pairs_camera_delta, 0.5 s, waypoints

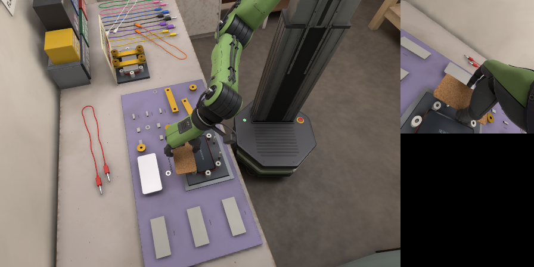R -53 54 703, -3 50 86, -98 16 -13, 37, tips 15 10 124, 15 79 125, 7 45 62, -11 43 56. Base. Camera 728, 1 -51 -86

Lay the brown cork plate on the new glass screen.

position x=+54 y=-7 z=+44 rotation rx=-1.0 ry=-0.2 rz=-3.7 grip=-15 thumb thumb_x=+1 thumb_y=+9 thumb_z=-1 index index_x=+1 index_y=-8 index_z=-1 middle middle_x=+0 middle_y=-1 middle_z=+1 ring ring_x=+0 ring_y=+0 ring_z=+0 | base forward=+0 left=+0 turn_left=+0.0
